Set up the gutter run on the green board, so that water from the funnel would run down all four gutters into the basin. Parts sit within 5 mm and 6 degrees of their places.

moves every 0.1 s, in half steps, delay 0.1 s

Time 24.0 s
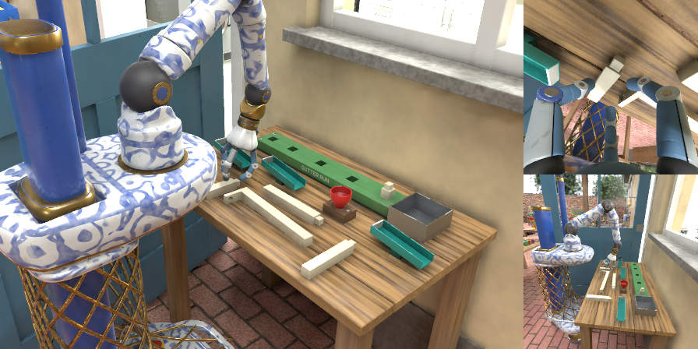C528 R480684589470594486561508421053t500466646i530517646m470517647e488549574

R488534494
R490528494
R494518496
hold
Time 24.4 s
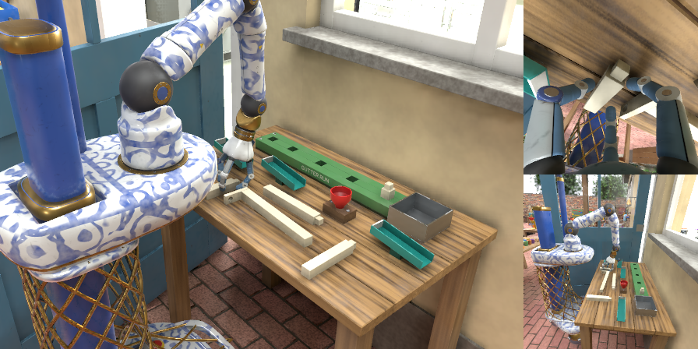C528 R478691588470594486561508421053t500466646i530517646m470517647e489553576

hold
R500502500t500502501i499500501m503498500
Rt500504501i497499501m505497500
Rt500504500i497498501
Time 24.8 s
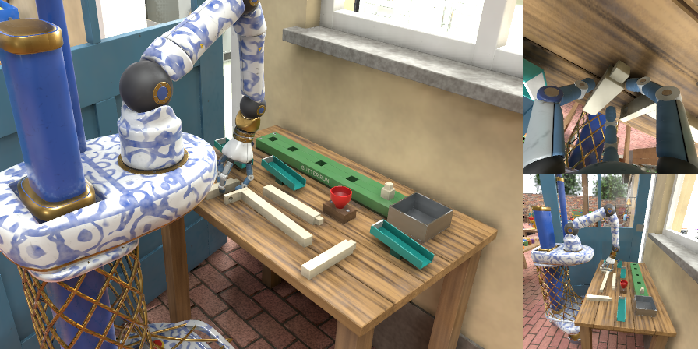C528 R478691588471595486561508421049t500467647i528516646m472516647e489553576

Rt500506500i497498501m505497500
Rt500506500i497498501m505497500
Rt500505500i497498500m505497500
Rt500499500i496497500m505497500
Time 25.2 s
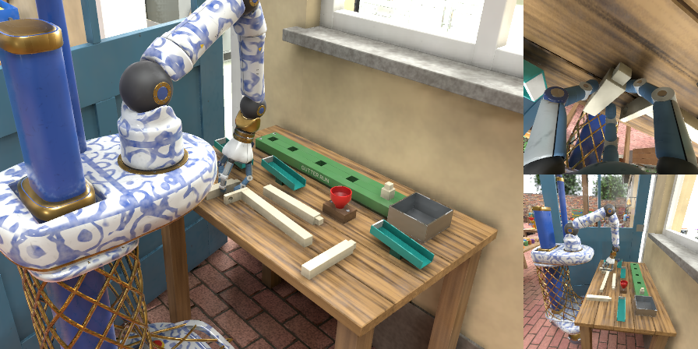C528 R478691588470595486561508421039t500472647i524514646m477514647e489553576

Ri496497500m500500499
Ri496497500
Ri496497500
Ri495497499m499500500
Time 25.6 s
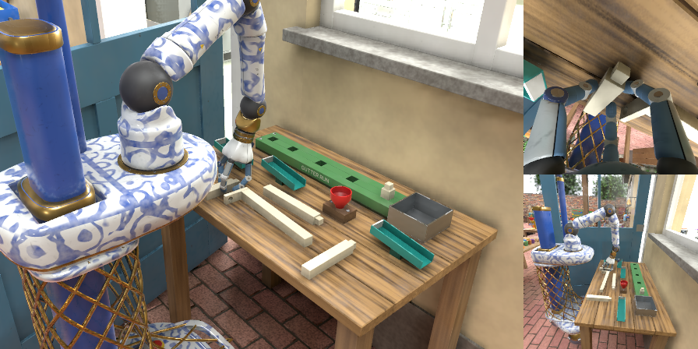C528 R478692587470594486561508421036t500470647i520513647m479513646e489553576

Ri498498499
Rt500515494i486491492m514491493
Rt500528487i473483481m529483482
R500496500t500535480i466478470m535479472
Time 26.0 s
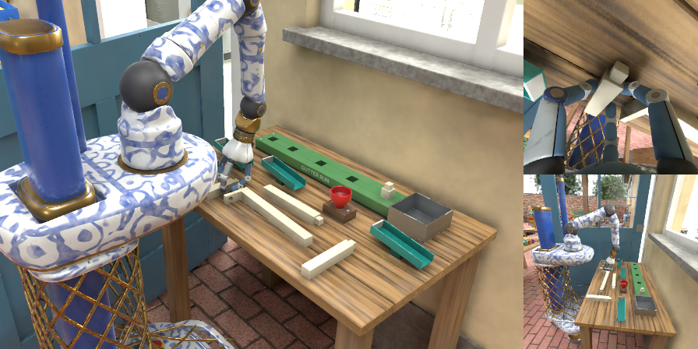C528 R478692587470594486561508421027t500472646i513511644m484511644e489553576

R500486500t500534481i473478475m526480478
R500472500t500535480i479478479m519480483
R500462500t500534481i478479478m521481481
R500456500
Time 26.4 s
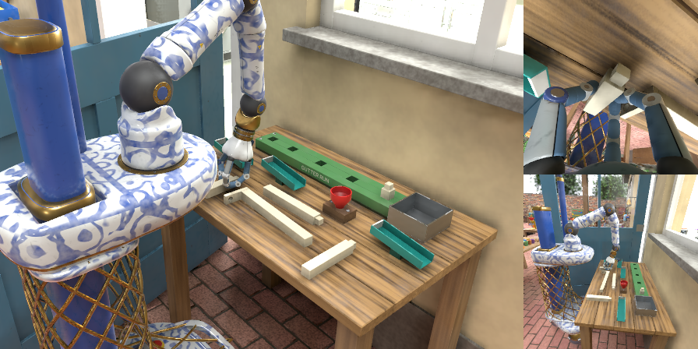C528 R478688588470595486561508421018t500473646i504511641m494511640e487549574

R500456500
R500460500
R500476500
hold
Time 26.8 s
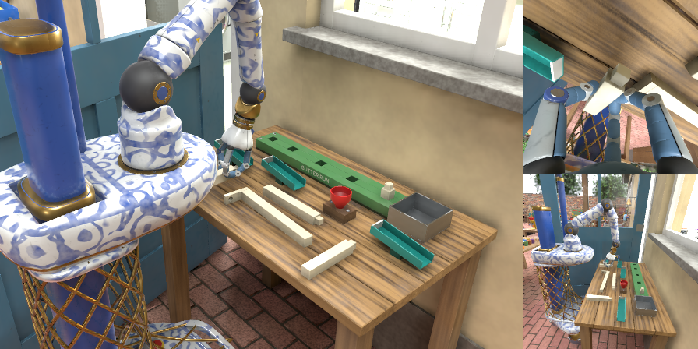C528 R478679588470595486561508421018t500473646i504511641m494511640e484543571

R500498500
hold
hold
hold
R518482497500510498500
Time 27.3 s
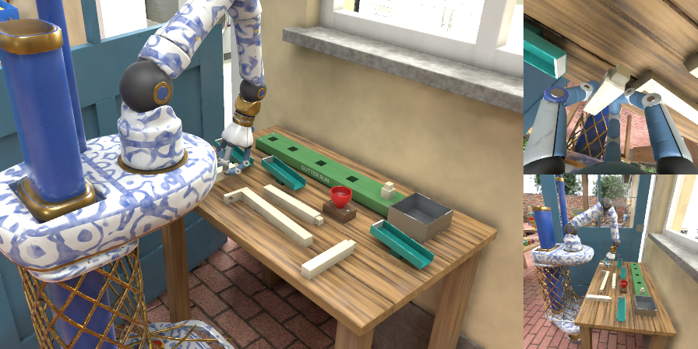C528 R478679588470594486561508421018t500473646i504511641m494511640e484543571

R540464496504520494500
R564454488512532488500e516454437
R579456485521542483500
R587460481527548477500
